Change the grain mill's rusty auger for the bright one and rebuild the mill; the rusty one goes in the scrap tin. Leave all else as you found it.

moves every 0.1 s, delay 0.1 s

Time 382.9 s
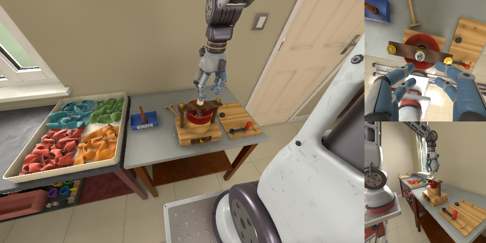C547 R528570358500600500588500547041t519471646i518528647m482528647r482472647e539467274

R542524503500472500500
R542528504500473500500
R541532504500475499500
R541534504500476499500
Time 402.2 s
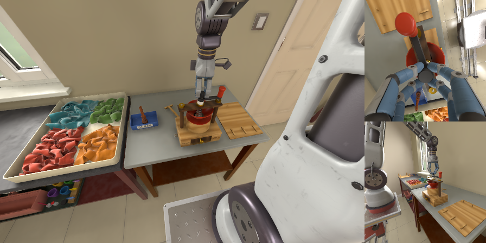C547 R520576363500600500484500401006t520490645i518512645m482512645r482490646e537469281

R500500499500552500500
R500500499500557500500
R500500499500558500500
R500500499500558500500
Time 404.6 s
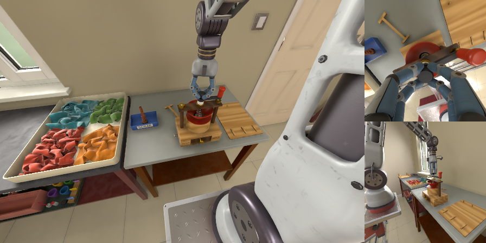C547 R520576362500600500596500471006t520490645i518512645m482512645r482490646e537469281

R501500499500557500500
R500500499500551500500
R500500499500541499500
R500500499500524499500
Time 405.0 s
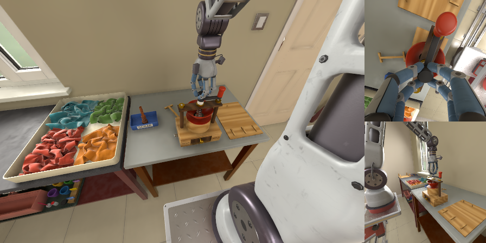C547 R520576362500600500543500410006t520490645i518512645m482512645r482490646e537469281

R500500499500509500500
hold
hold
R500500499500498500500r500515493
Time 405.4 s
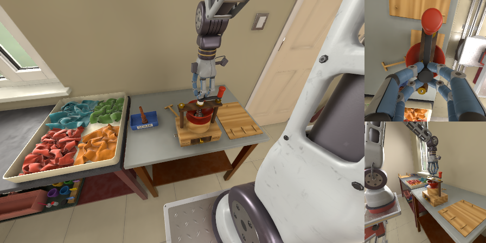C547 R520576362500600500536500407006t520490645i518512645m482512645r482490646e537469281

R500500499500497500500t499504498i500492497m500492497r500509496
R500500499500496500500t499496500i500501500m500502500r500498499
R500500500499495500500t499490501i500508501m500508501r500491500
R500500500499489500500t499490501i500509501m500509501r500491500
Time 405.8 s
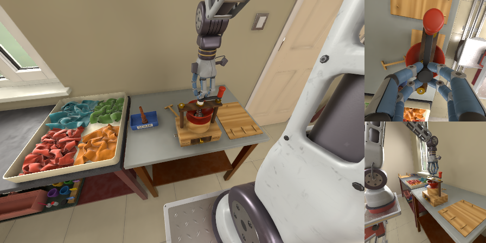C547 R520576362500600500539500408009t520488646i518513645m482512645r482487646e537469281

R500500500500481500500t499491501i500509501m500509501r500491501
R500499500500465500500t499497501i500504501m500505501r500496501
R500500500500451500500i500501500m500501500r500499500
R500500500500444500500t500501500i500499500r500501500
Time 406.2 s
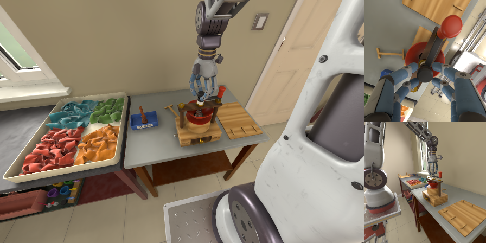C547 R520576362500600500570500429028t518478647i518522647m482522647r482478647e537469281

R500500500500443500500m500499500
R500500500500442500500
R500500500500442500500
R500500500500442500500
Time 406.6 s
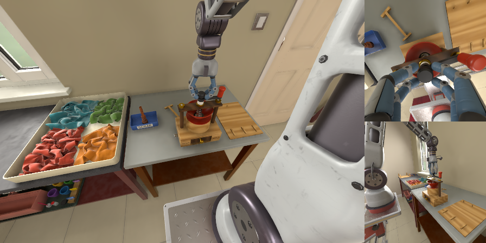C547 R520576362500600500599500514026t518479647i518521646m482521647r482479646e537469281

R500500500499442500500
R500500500499442500500
R500500500500442500500
R500500500500442501500
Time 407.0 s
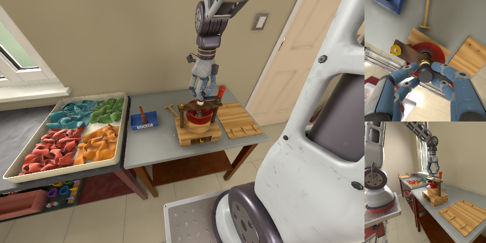C547 R520576362500600500565500576026t518479647i518521646m482521647r482479646e537469281

R500500500500442500500
R500500500500442500500
R500500500499442500500
R500500500499442500500
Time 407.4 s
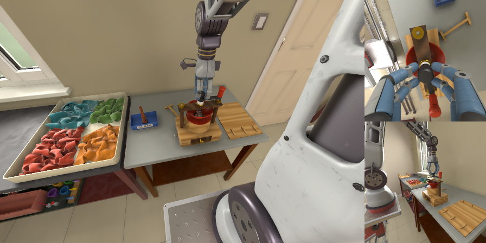C547 R520576362500600500487500599026t518479647i518521646m482521647r482479646e537469281

R500500500500442500500
R500499500500442500500
R500500500500442500500
R500500500499442500500
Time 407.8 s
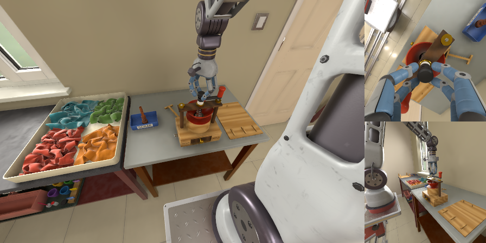C547 R520576362500600500418500557026t518479647i518521646m482521647r482479646e537469281

R500500500499442500500
R500501501500442500500
R500500500500443500500
R500500500500443500500
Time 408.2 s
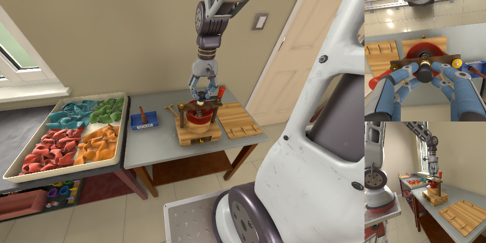C547 R520576362500600500403500477026t518479647i518521646m482521647r482479646e537469281

R500500500500442500500
R500500500500442500500
R500500500500443500500
R500500500499446500500
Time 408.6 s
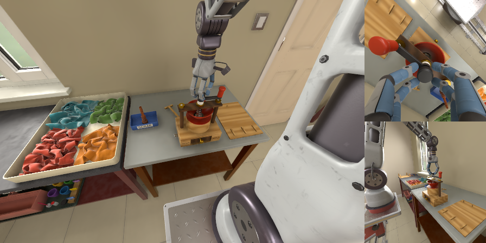C547 R520576362500600500460500408026t518479647i518521646m482521647r482479646e537469281

R500500500499453500500
R500500500500471500500
hold
hold
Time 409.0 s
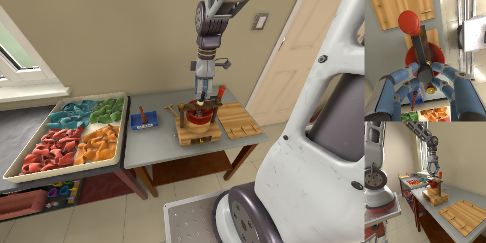C547 R520576362500600500504500400026t518479647i518521646m482521647r482479646e537469281

hold
R500500500500502500500t500504500i500497500m500497500r500503500
R500500500500505500500t500506500i500495500m500495500r500505500
R500500500500511500500m500495500
R500500500500519500500t500506500i500495500m500495500r500505500
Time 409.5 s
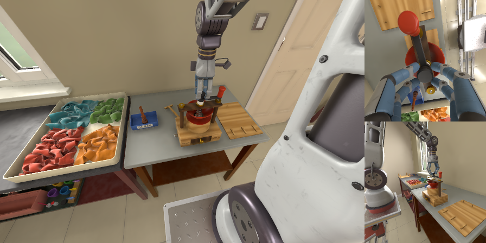C547 R520576362500600500501500400020t518482647i518519646m482519647r482482646e537469281

R500500500500534500500t500501500i500495500m500495500r500505500
R500500500500548500500i500495500m500495500r500502500
R500500500500556500500t500503499i500499500m500499500
R500500500500558500500t500508497i500494497m500494497r500507497
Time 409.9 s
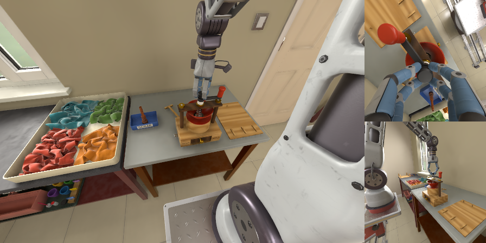C547 R520576362500600500447500415014t518484647i518514647m482514647r482486647e537469281

R500500500500558500500t500512495i500488494m500488494r500513494
R500500500500558500500t500513495i500484493m500484493r500517493
R500500500500558500500
R500499499500558500500
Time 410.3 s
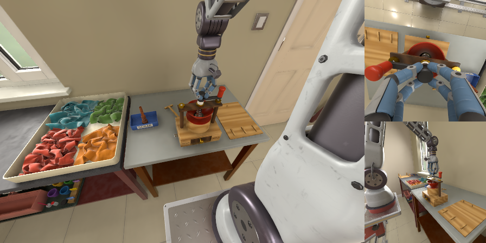C547 R520576362500600500402500482007t519489646i518512645m482512646r482488646e537469281

R500499499500558500500t499509496
R500499500500558500500
R500499500500558500500
R500499500500558499500
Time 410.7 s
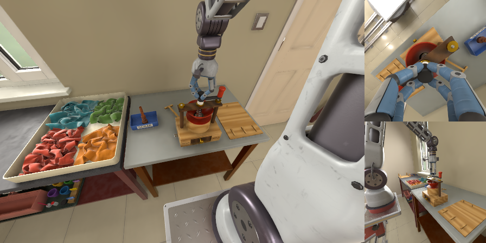C547 R520576362500600500415500552006t519490646i518512645m482512646r482488646e537469281

R500499500500558499500
R500500500501558500500
R500500500501558500500
R500499500500558500500
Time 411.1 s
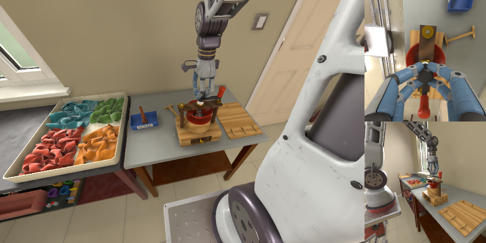C547 R520576362500600500491500600006t519490646i518512645m482512646r482488646e537469281

R500499500500558500500
R500500500500559500500
R500500499500559500500
R500499499500558500500
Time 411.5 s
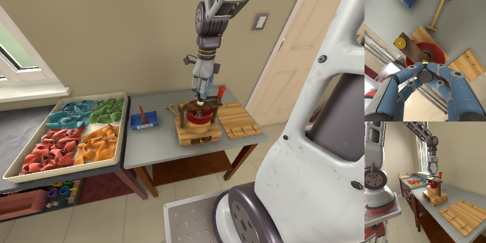C547 R520576362500600500560500580006t519490646i518512645m482512646r482488646e537469281

R500499499500558499500
R500500500500558499500
R500500499500558500500
R500499499501558500500
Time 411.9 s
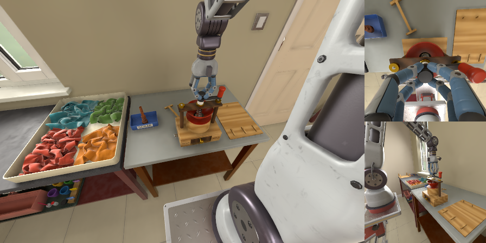C547 R520576362500600500600500509006t519490646i518512645m482512646r482488646e537469282

R500500499500558500500
R500500499500557500500
R500499500500554500500
R500500500500548499500
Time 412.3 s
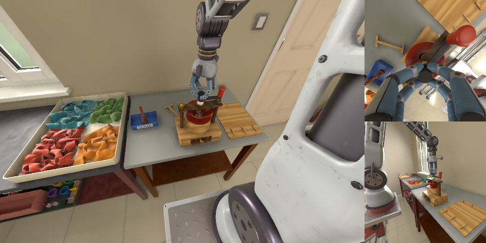C547 R520576362500600500574500432006t519489646i518512645m482512646r482488646e537469281

R500500500500530500500
R500499499500512500500t499507497i501489495m501488494r501512494
Rt499505498i501491497m501490496r501510496
Rt499506497i501490496m501490495r501511495
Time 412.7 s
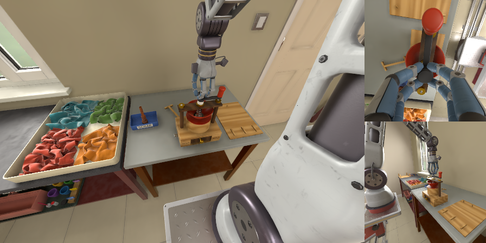C547 R520576362500600500536500407007t519489646i518512645m482511646r482488646e537469281

Rt499505498i501492497m501492497r501510496
R500500500500499500500t500502499i500497499m500497499r500504499
R500500500500498500500t500501500i500501500m500501500r500501500
R500500500500497500500t500499500r500499500
R500500500500495500500i500501500m500501500
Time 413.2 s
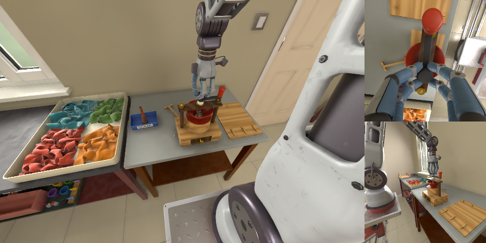C547 R520576362500600500537500407009t519488646i518513646m482512646r482487646e537469281

R500500500500489500500t500499500
R500500500500481500500t500497500i500503500m500503500r500498500
R500500500500466500500t499492500i500507500m500507500r500494500
R500500500499451500500t499491500i500508500m500509500r500493500
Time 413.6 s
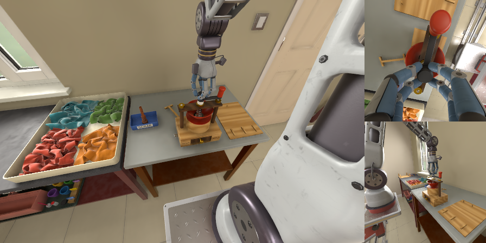C547 R520576362500600500551500414012t520486646i518515646m482514646r482485646e537469281

R500500500499444500500i500505500m500506500r500495500
R500500500500442500500t500499500i500501500m500502500r500499500
R500500500500442500500
R500500500500442500500
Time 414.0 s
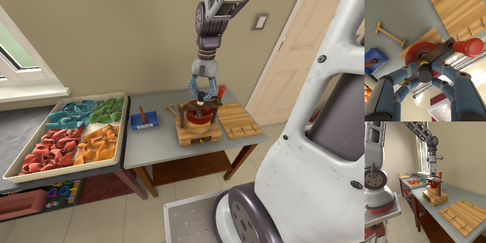C547 R520576362500600500596500473027t519478646i518521646m482521646r482479646e537469281

R500500500500442500500
R500499500500442500500
R500500500499442500500
R500500500499442500500
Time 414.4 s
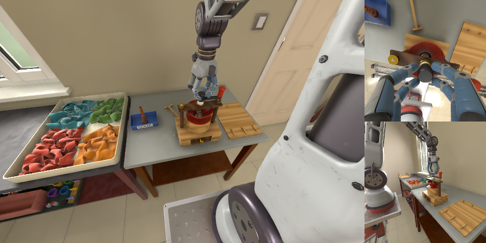C547 R520576362500600500579499561025t519479646i518520646m482521646r482480646e537469281

R500500500500442501500
R500500500500442501500
R500500500500442500500
R500500500500442500500
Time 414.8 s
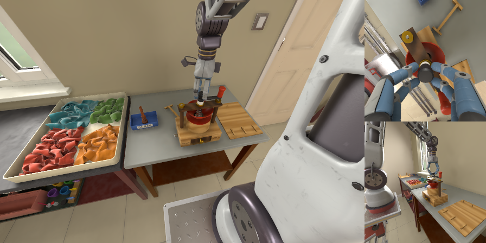C547 R520576362500600500518500598025t519479646i518520646m482521646r482480646e537469281

R500500500500442500500
R500500500499443500500
R500500500499442500500
R500500500500442500500
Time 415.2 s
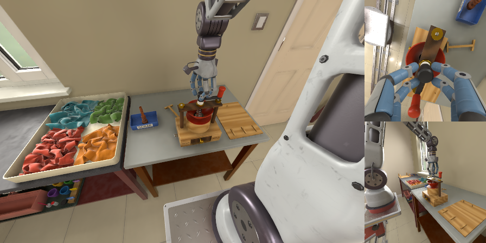C547 R520576362500600500439500579025t519479646i518520646m482521646r482480646e537469281

R500500500500442500500
R500500500500442500500
R500500500500442500500
R500500500500442500500
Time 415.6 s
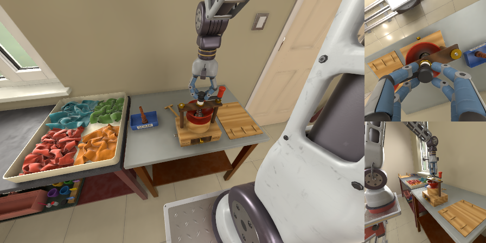C547 R520576362500600500400500498025t519479646i518520646m482521646r482480646e537469281

R500500500500442500500
R500500500500442500500
R500500500500442500500
R500500500500443500500
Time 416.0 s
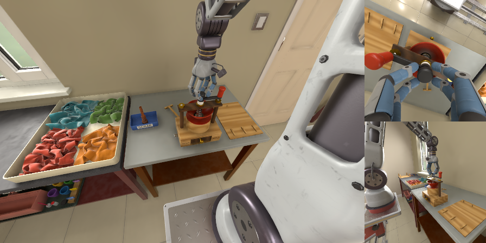C547 R520576362500600500427500432025t519479646i518520646m482521646r482480646e537469281

R500500500500447500500
R500500500500454500500
R500500500500471500500
hold
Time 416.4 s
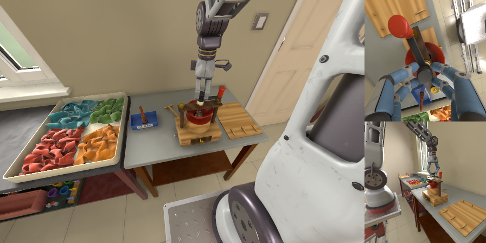C547 R520576362500600500494500400025t519479646i518520646m482521646r482480646e537469281

hold
hold
R500500500500502500500t500503500i500498500m500498500r500503500
R500500500500505500500t500504500i500496500m500496500r500504500
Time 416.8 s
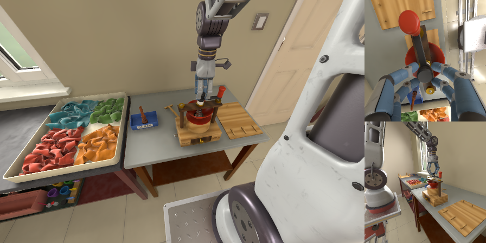C547 R520576362500600500503500400024t519480646i518520646m482521646r482480646e537469281

R500500500500511500500t500504500r500505500
R500500500500519500500t500504500i500496500m500496500r500505500
R500500500500534500500t500504500i500496500m500496500r500505500
R500500500500548500500t500504500m500496500r500499500
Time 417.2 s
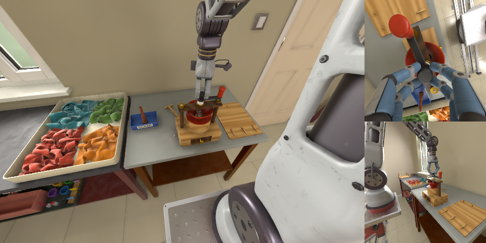C547 R520576362500600500474500403015t519485646i518516646m482516646r482485647e537469281

R500500500500556500500t500499500i500496500m500496500
R500500500500558500500t500501500i500501500m500500501r500501500
R500500500500558500500t500505498i500495498m500495498r500509497
R500500500500558500500t500510497i500489496m500488495r500515495
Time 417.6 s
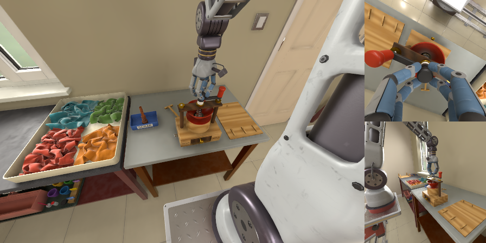C547 R520576362500600500417500444013t519485647i518514646m482515647r482485647e537469281

R500500500500558500500t500512495i500485493m500483492r500518492
R500500500500558500500i500486494m500485494r500516493
R500500500500558500500t499509496i500485494m500485494r500516493
R500500500500558500500
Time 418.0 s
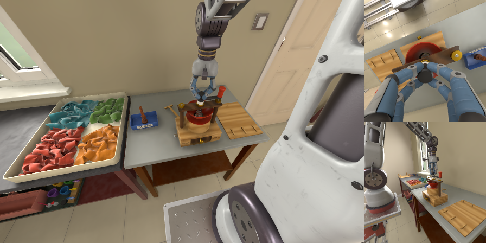C547 R520576362500600500403500523006t519490645i518511645m482512645r482488646e537469281

R500500500500558500500i500486494
R500500500500558500500
R500500499500558500500
R500500499500558500500
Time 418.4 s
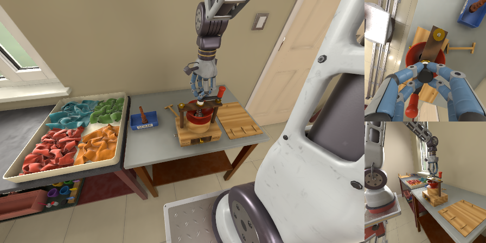C547 R520576362500600500452500588005t519490645i518511645m482512645r482488646e537469281

R500500500500558500500
R500500500500558500500
R500500500500558500500
R500500499500558500500
